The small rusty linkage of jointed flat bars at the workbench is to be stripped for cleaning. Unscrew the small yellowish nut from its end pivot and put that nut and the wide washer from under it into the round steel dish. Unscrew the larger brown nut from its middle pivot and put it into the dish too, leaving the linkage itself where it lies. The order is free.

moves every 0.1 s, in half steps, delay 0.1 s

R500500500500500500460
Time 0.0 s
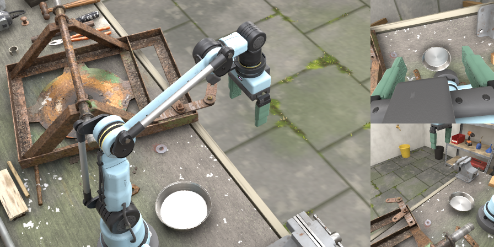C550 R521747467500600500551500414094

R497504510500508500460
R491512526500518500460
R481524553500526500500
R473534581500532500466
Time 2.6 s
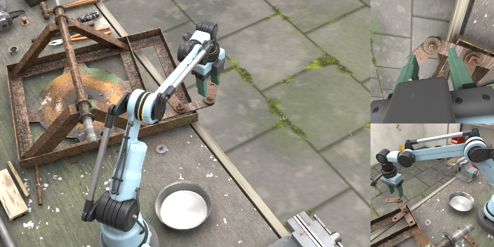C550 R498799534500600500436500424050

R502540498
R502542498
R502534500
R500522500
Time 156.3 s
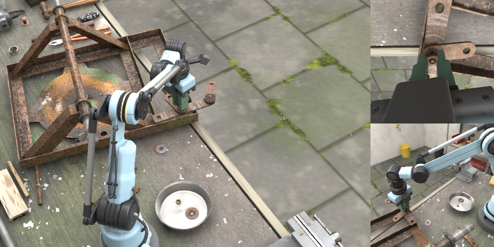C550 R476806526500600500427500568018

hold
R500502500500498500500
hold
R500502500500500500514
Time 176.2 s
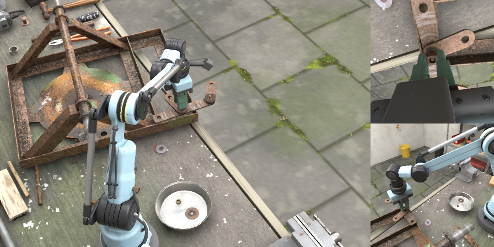C550 R476805526500600500452500588018

R498502500500424500500
R498502500500466500500
hold
hold
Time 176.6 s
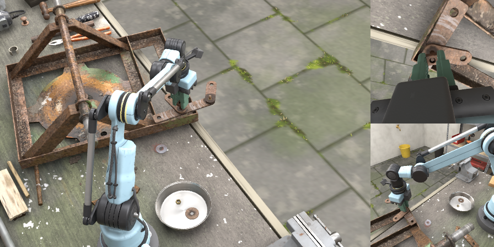C550 R476805526500600500413500550018

R500502500500500500514
hold
hold
hold
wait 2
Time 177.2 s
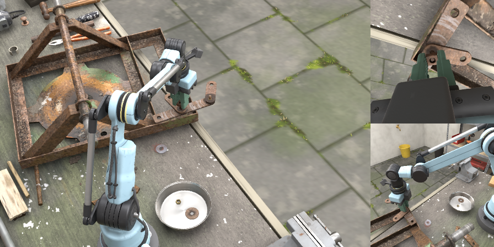C550 R476805526500600500413500549026

R500500500500508500500
R498500500500548500500
R498500500500592500500
R500500500500618500500
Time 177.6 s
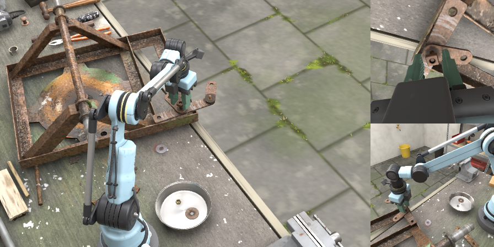C550 R476806526500600500419500559032

R500500500500622500500
R500500500500622500500
R500500500500622500500
R500500500500624500500
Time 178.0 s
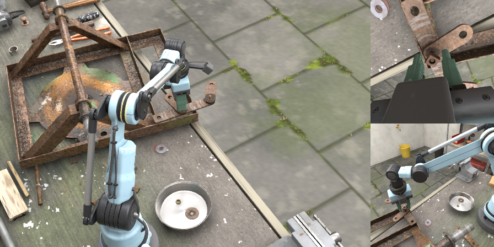C550 R476806526500600500489500599032

R500498500500624500500
R500498500500624500500
R500500500500622500500
R500500500500624500500
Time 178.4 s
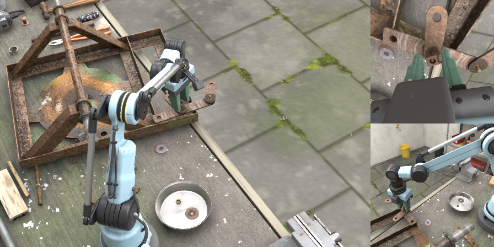C550 R476805526500600500568500573032

R500500500500622500500
R500500500500622500500
R500500500500622500500
R500500500500624500500
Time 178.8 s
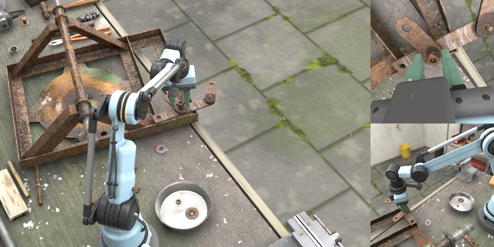C550 R476805526500600500600500497032

R500500500500622500500
R500500500500622500500
R500500500500624500500
R500500500500624500500
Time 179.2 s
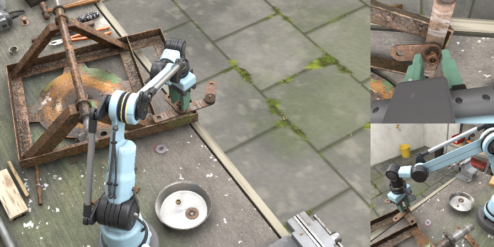C550 R476806526500600500563500423032

R500500500500622498500
R500500500500624498500
R500500500500616500500
R500500500500576500500
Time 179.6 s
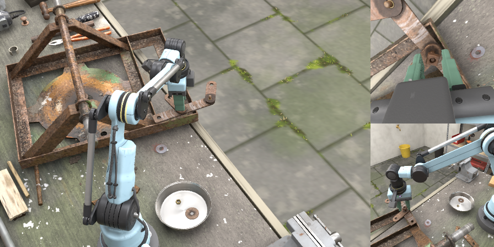C550 R476806526500600500482500402032

hold
hold
hold
R500500500500500500468
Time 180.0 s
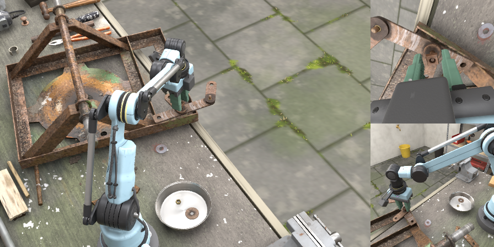C550 R476806526500600500451500413032

hold
hold
hold
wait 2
R500500500500492500500
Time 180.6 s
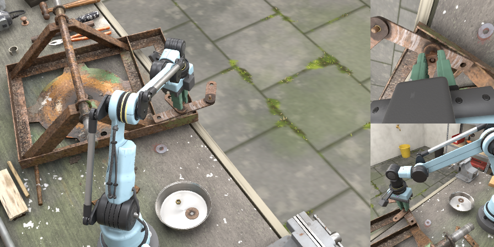C550 R476806526500600500451500413018

R500500500500452500500
R500500500500408500500
R500500500500384500500
R500500500500378500500
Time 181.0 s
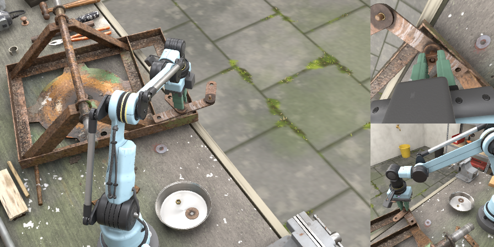C550 R476805526500600500480500402018

R500500500500378502500
R500500500500378502500
R500502500500378500500
R500502500500378500500
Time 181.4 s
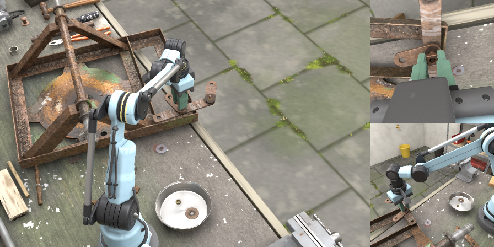C550 R476805525500600500560500420018

R500500500500376500500
R500500502500376500500
R500500502500378500500
R500500500500376500500
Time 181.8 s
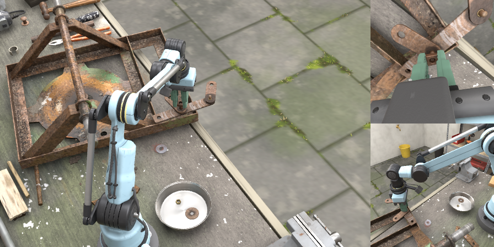C550 R476805525500600500600500493018

R500500500500378500500
R500500500500376500500
R500500500500378500500
R500500500500376500500
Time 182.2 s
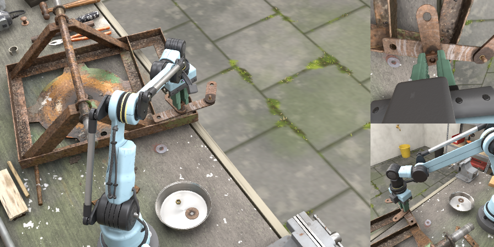C550 R476805526500600500571500571018

R500500500500378500500
R500500500500376500500
R500500500500376500500
R500500500500376500500
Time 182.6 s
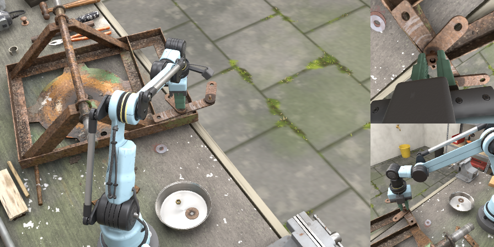C550 R476805526500600500492500600018

R500500500500376500500
R500500498500386500500
R500500498500424500500
hold
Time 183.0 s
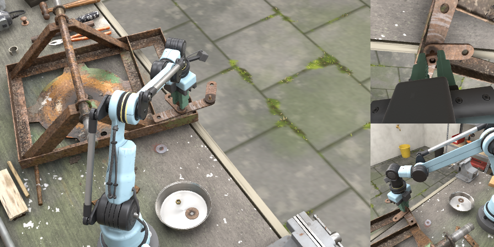C550 R476805526500600500421500561018

R500502500500494500500
hold
hold
R500502500500500500514
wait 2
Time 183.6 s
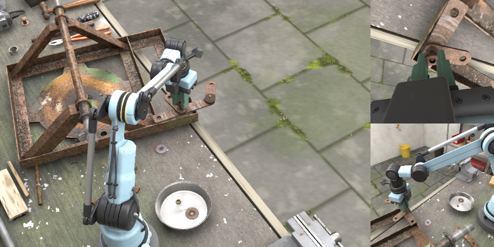C550 R476805526500600500413500549018

hold
hold
hold
R500500500500526500500
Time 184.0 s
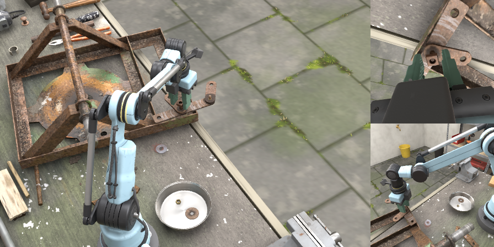C550 R476805526500600500413500549032

R500498500500572500500
R500498500500608500500
R500500500500622500500
R500500500500622500500
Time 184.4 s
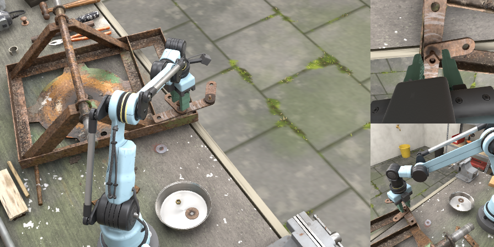C550 R476805526500600500449500586032

R500500500500622500500
R500500500500622500500
R500500500500622500500
R500500500500624500500
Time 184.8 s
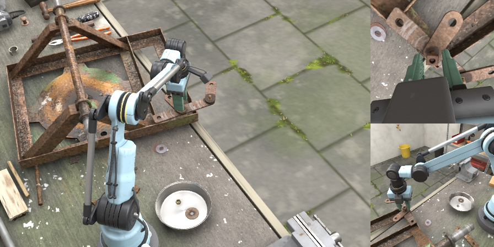C550 R476805526500600500531500595032

R500500500500624500500
R498500500498622500500
R498500500500624500500
R500500500500624500500
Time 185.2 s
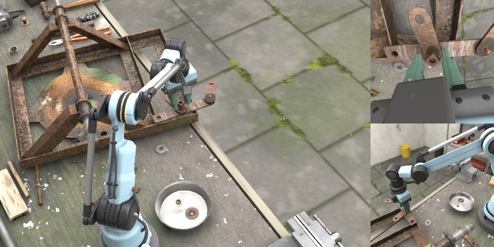C550 R476805525500600500592500539032

R500500500500624500500
R500498500500622500500
R500498500500622500500
R500500500500624500500
